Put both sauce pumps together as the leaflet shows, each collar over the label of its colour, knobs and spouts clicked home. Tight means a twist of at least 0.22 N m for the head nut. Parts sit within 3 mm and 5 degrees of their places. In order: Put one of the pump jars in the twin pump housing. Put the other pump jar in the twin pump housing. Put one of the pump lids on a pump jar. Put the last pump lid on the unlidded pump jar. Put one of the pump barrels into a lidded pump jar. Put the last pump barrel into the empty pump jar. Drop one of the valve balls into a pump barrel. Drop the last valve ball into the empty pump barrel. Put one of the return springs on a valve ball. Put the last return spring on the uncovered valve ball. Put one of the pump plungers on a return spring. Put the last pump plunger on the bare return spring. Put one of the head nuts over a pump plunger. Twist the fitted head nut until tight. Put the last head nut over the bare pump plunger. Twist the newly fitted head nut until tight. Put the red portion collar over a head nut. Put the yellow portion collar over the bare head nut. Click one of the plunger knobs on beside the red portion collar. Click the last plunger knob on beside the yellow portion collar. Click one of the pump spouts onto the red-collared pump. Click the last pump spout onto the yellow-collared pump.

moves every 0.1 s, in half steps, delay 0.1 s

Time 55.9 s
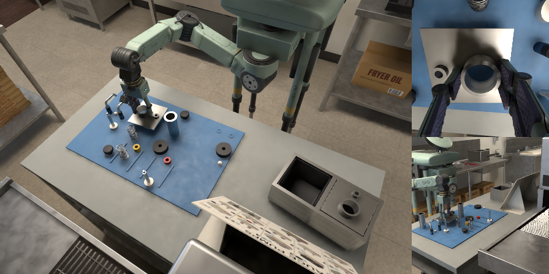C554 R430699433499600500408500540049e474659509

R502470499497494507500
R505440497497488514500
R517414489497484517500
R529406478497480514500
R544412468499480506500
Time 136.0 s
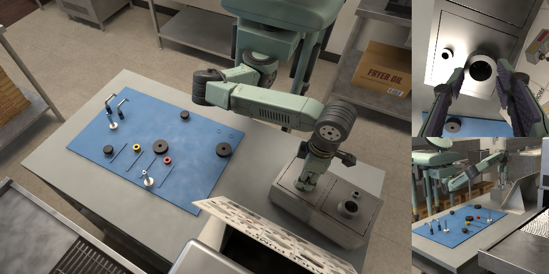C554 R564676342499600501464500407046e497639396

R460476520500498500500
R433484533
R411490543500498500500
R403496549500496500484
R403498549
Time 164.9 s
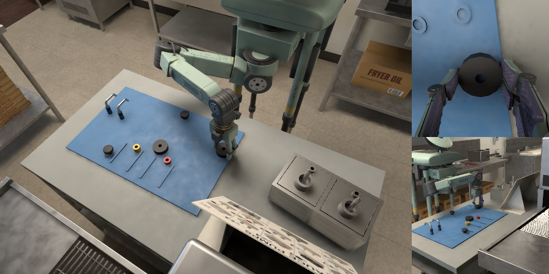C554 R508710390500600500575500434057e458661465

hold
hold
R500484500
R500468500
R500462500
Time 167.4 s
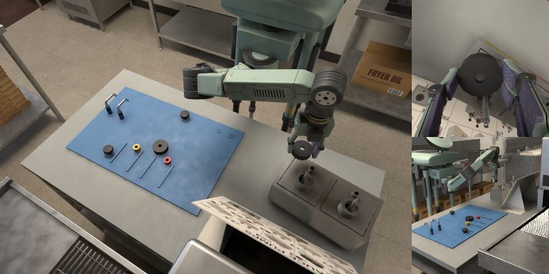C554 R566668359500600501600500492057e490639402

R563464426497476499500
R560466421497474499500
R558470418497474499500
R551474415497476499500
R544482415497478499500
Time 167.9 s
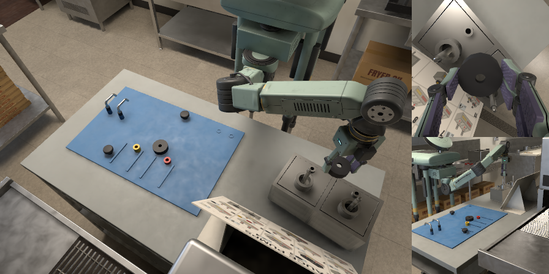C554 R583659338501600501599499516057e515637387

R537490422496480501500
R527502436496484501500
R518512452497486499500
R507516471498490501500
R502516484
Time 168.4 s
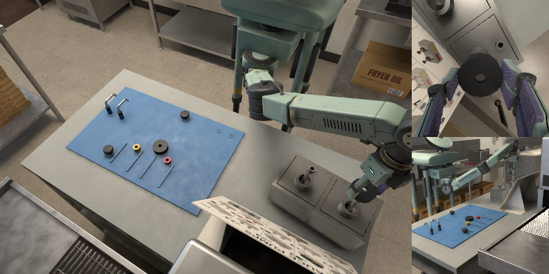C554 R591658321501600501595499531056e536638381

R498510494
hold
R498500501499500498500
hold
hold
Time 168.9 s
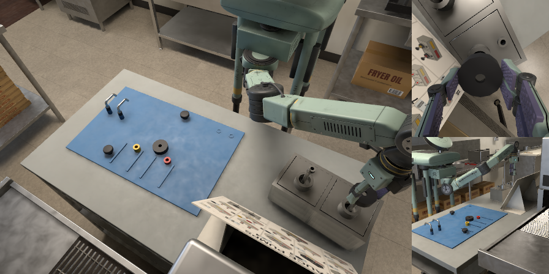C554 R591660320500600500595500532057e536639380

R499520498
R501536497
R501536497
R500524500
R498512501
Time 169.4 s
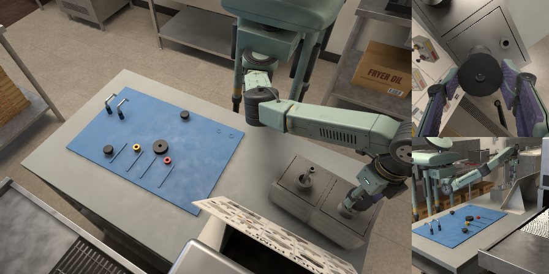C554 R591666320500600500595500532057e533642379

hold
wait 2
R503500501
hold
hold
R500502500
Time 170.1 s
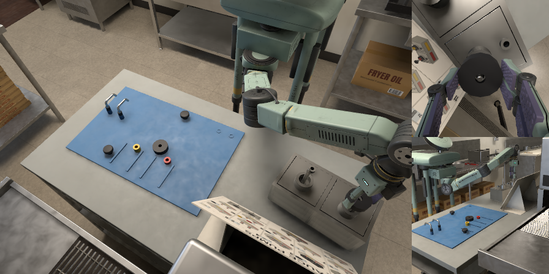C554 R591667320500600500595500532057e532643379

R500506500
R500510500
hold
hold
hold
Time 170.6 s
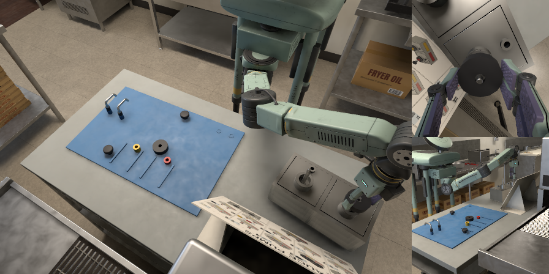C554 R591669320500600500595500532057e532644379

R498516501
R498532501
R497538499e483510497
R499532498
R500526500
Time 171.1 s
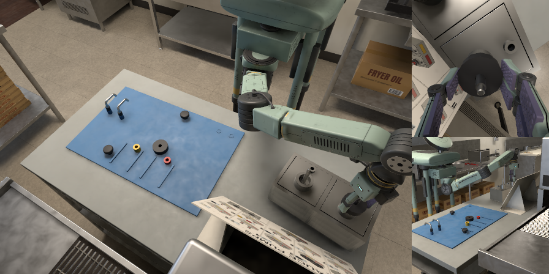C554 R591675320500600500595500532057e529646378

R500522500
R500514500
hold
hold
R500504500502542499500
R500504500502584499500
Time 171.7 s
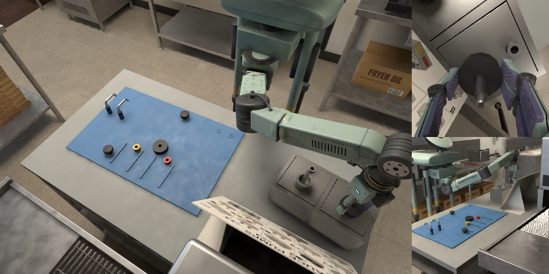C554 R591678320500600500595500532057e527647378

R500504500500602500500
R500504500502602499500
R500504500502606499500
R500504500502606499500
R500504500502604499500
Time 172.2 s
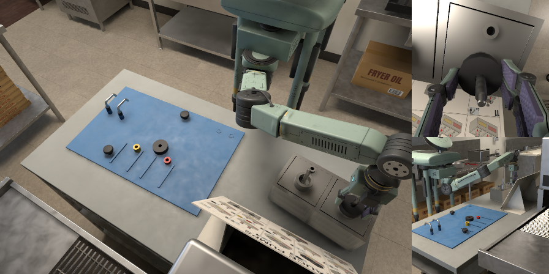C554 R590678320500600500586500449057e527644379

R500502500500606500500
R502502499500606500500
R502502499500604500500e501498502
R502502499500602500500
R502502499500604500500e499502498
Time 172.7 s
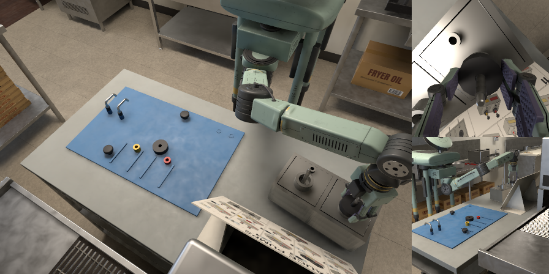C554 R590678320500600500507500400057e528641381

R502502499500606500500e498506497
R500502500500606500500
R502502499500602500500
R502502499500602500500e502504499
R502502499500602500500
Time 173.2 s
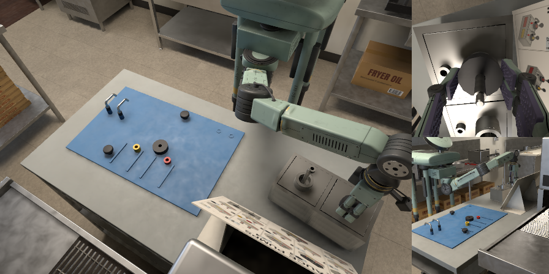C554 R591679320500600500422500437057e528640381

R500502500500604500500e499506498
R500502500500604500500e498506497
R500502500500606500500
R500502500500606500500e500498500
R500502500500602500500e499504498
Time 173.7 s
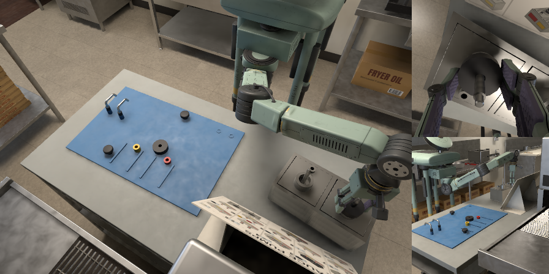C554 R591679320500600500404500528057e528641381

R500502500500604500500
R500500500500602500500e500500500
R500500500500602500500e498506497
R499500498500606500500
R500500500500604500500
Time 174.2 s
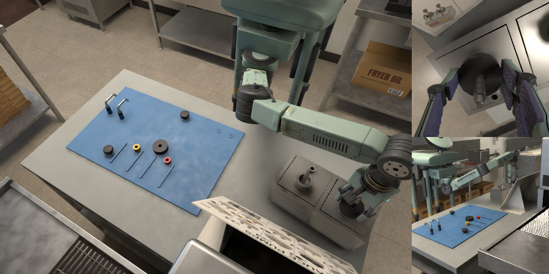C554 R591679320500600500467500594057e528641381

R500500500500598500500
R500500500500562500500
R498500501500522500500
hold
hold
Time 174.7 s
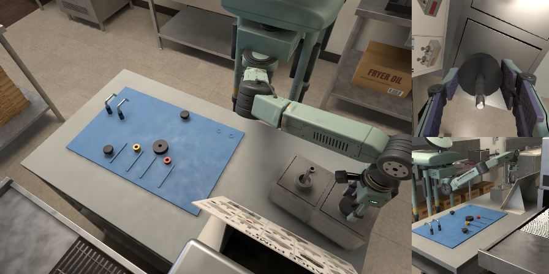C554 R591679320500600500532500595056e528638382

R500500500500500500516
hold
hold
hold
hold
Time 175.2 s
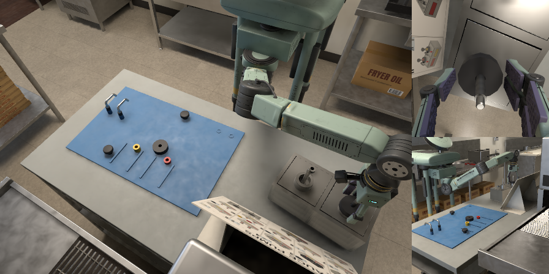C554 R591679320500600500532500595073e528638382

hold
R500500500500492500500
R500500500500458500500
R500500500500420500500
R500502500500402500500
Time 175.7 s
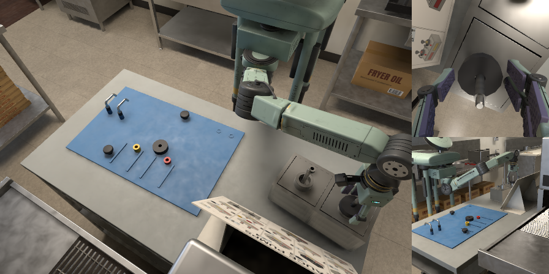C554 R591679320500600500512500599073e528639382

R500500500500396500500
R500500500500398500500
R500500500500396500500
R500500500500398500500
R500500500500398500500
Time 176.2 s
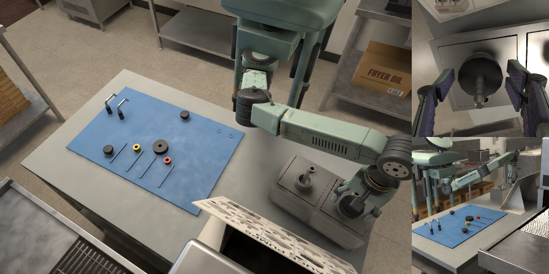C554 R591679320500600500426500567073e528643379

R500500500500398500500
R500502500500398500500
R500500500500398500500
R500500500500396500500
R500500500500398500500
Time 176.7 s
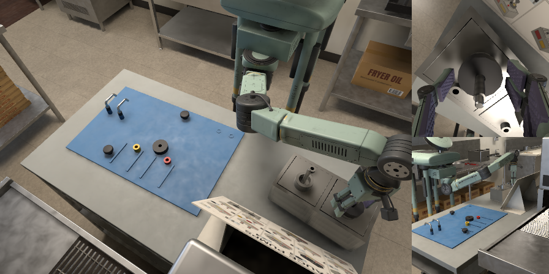C554 R591679320500600500402500479073e528647378

R500500500500400500500
R500500500500398500500
R500500500500398500500
R500502500500396500500
R500500500500398500500
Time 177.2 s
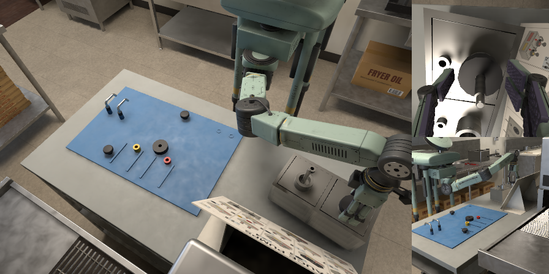C554 R591679320500600500460500409073e528650376

R500500500500400500500
R500500500500398500500
R500500500500398500500e499496503
R500500500500396500500
R500500500500398500500
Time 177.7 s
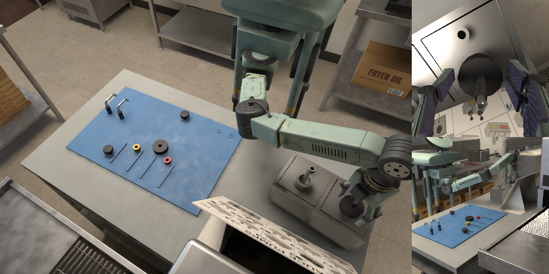C554 R591679320500600500550500413073e528651376

R500500500500404500500
R500500500500442500500
R500500500500478500500
hold
R500500500500500500475
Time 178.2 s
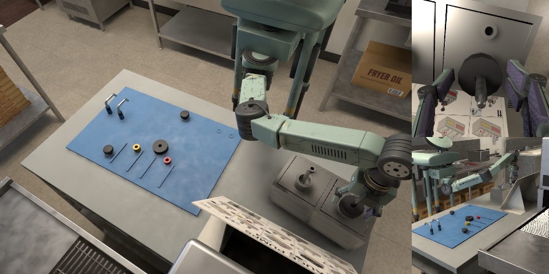C554 R591679320500600500588500453073e528652375

hold
hold
hold
hold
hold
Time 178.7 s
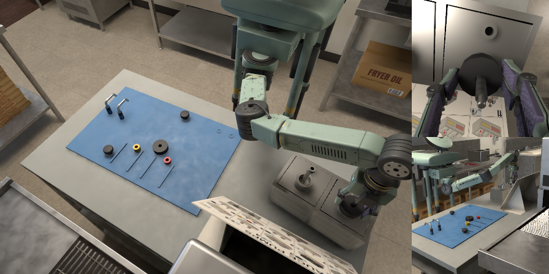C554 R591679320500600500588500453058e528652375

hold
hold
hold
R500502500
R500504500500508500500
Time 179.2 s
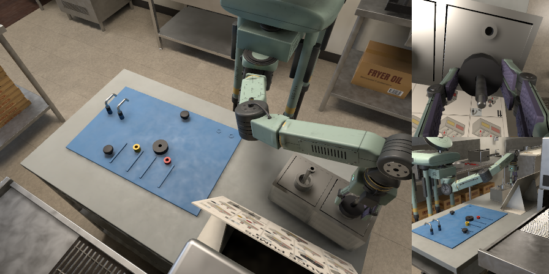C554 R591679320500600500588500453057e528652375

R500504500500544500500
R500504500500580500500
R500504500500600500500
R500504500500604500500
R500504500500606500500
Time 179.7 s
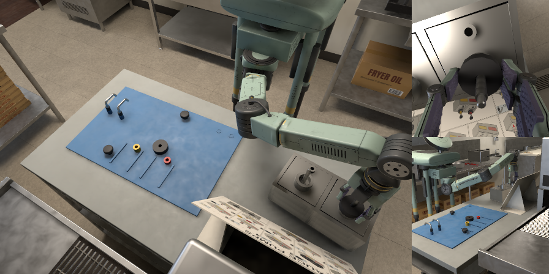C554 R591679320500600500548500412057e528651376

R500504500500606500500
R500504500500606500500
R500504500500602500500
R500504500500604500500
R500504500502604499500
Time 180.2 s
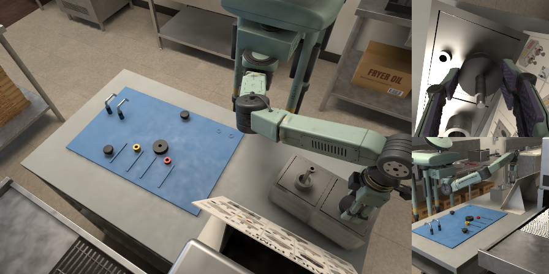C554 R591679320500600500457500410057e527648377

R500504500502606499500
R500502500500604500500
R500502500500604500500
R500502500502602499500
R500502500502604499500
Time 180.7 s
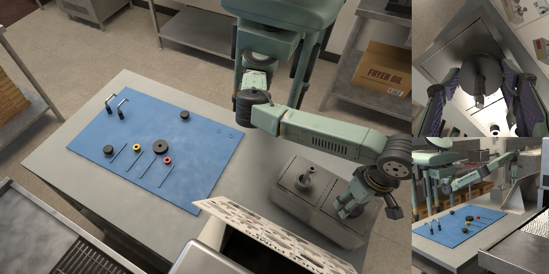C554 R591679320500600500401500483057e527644379

R500502500500604500500
R500502500500604500500
R500502500500602500500e497500499
R500502500500600500500e497508495
R500502500500602500500
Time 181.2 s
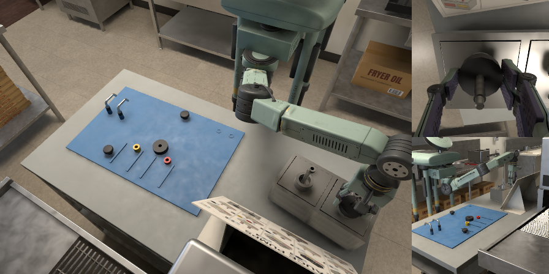C554 R591679320500600500429500571057e528641381

R500502500500604500500e500500500
R500502500500602500500e499506498
R500502500500604500500
R500502500500598500500
R500502500500560500500
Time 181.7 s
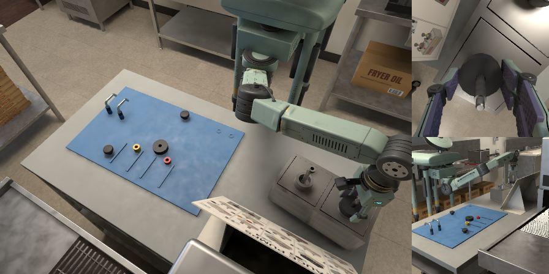C554 R591679320500600500516500599057e528641381

R500502500500522500500
hold
R500502500500500500500
R500502500500500500515
hold
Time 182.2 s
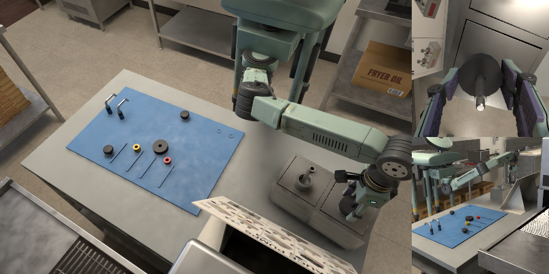C554 R591679320500600500534500594057e528639382

hold
hold
R500498500500492500500
R500498500500458500500
R500500500500420500500
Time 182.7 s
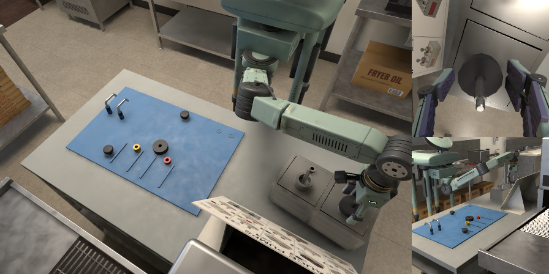C554 R591679320500600500528500596072e528639382

R500500500500400500500
R500500500500398500500
R502500499500398500500
R500502500500396500500
R500502500500398500500
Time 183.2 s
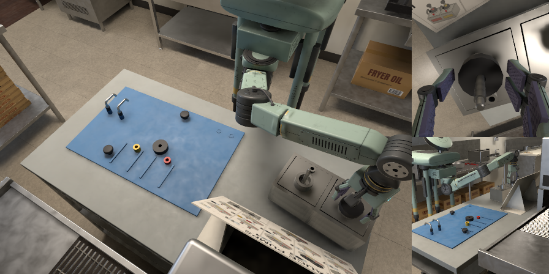C554 R591679320500600500442500581072e528643380

R500500500500396500500
R501500502500398500500
R500500500500400500500
R500500500500398500500
R500500500500396500500
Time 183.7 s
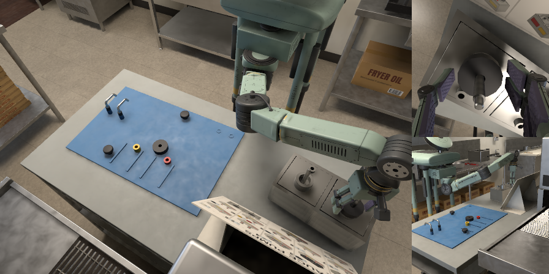C554 R591679320500600500400500500072e527647378

R500500500500396500500
R500500500500398500500
R500500500500400500500
R500502500500396500500
R500500500500396500500
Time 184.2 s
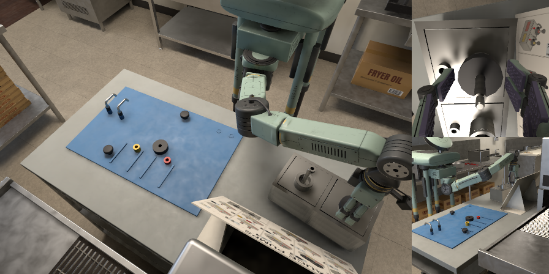C554 R591679320500600500442500419072e528650376

R500500500500396500500
R500500500500398500500e500498500
R500500500500398500500
R500500500500400500500
R500500500500398500500
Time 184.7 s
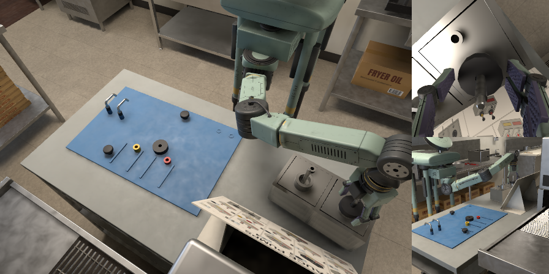C554 R591679320500600500533500406072e528651376

R500500500500398500500
R500500500500404500500e500498500
R500500500500438500500
hold
hold
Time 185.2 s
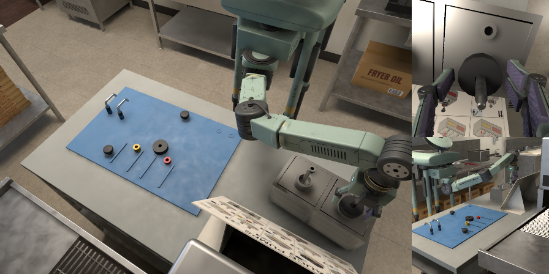C554 R591679320500600500588500453072e528652375

R500500500500500500475
hold
hold
hold
hold
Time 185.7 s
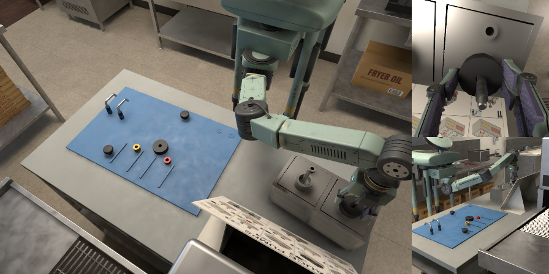C554 R591679320500600500588500453058e528652375

hold
hold
hold
hold
R500502500
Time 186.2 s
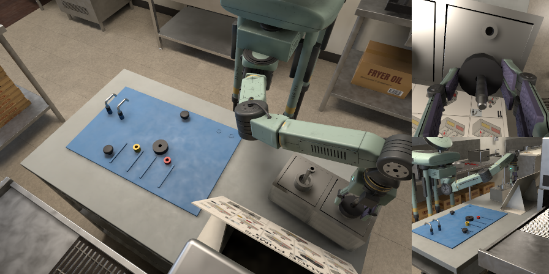C554 R591679320500600500588500453057e528652375

R500504500500508500500
R500504500500542500500
R502504499500580500500
R502504499500600500500
R500504500500604500500
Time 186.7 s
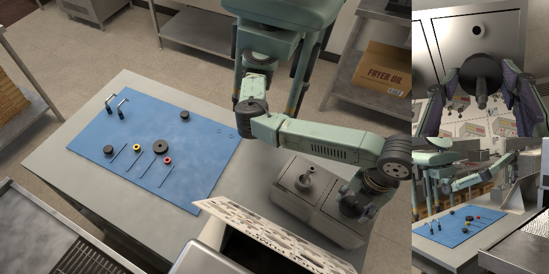C554 R591679320500600500563500423057e528651376

R500504500500602500500
R500504500500604500500
R499504498500604500500
R499504498500604500500
R499504498500604500500
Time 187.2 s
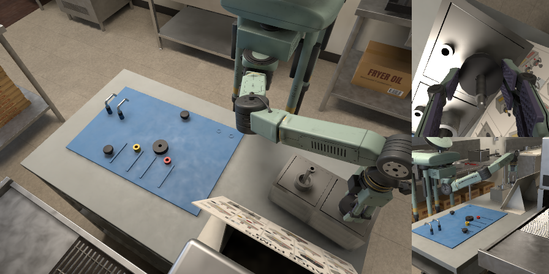C554 R591679320500600500474500403057e527648377

R499502498500604500500
R499502498500604500500
R499502498500604500500
R500502500500604500500
R500502500500604500500
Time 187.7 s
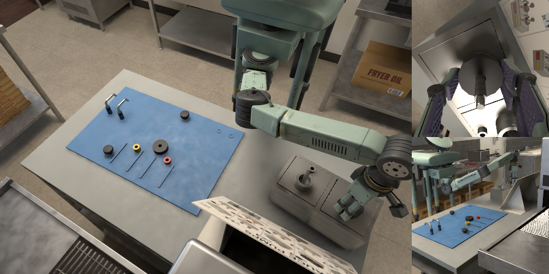C554 R591679320500600500407500464057e527644379

R500502500502604499500
R500502500502602499500
R500502500502602499500e498500501
R498502501500602500500
R498502501500602500500e498498501
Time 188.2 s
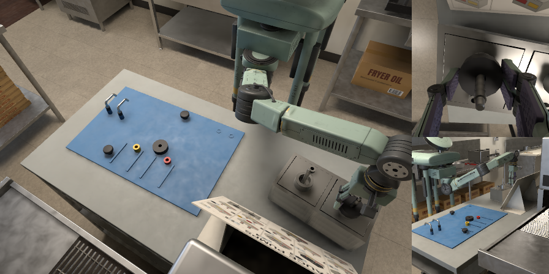C554 R591679320500600500417500556057e528641381

R500502500500602500500e498508497
R500502500500602500500
R500502500500602500500
R500502500500602500500
R500502500500598500500
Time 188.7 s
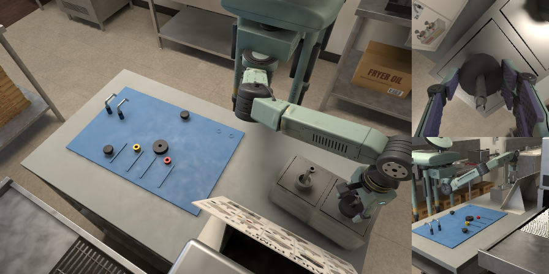C554 R591679320500600500496500600057e528640381

R500502500500562500500
R500502500500522500500
hold
hold
R500500500500500500515
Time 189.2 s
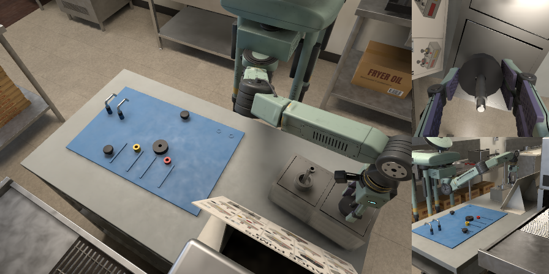C554 R591679320500600500533500594057e528638382

hold
hold
hold
R502500499500492500500
R502500499500456500500
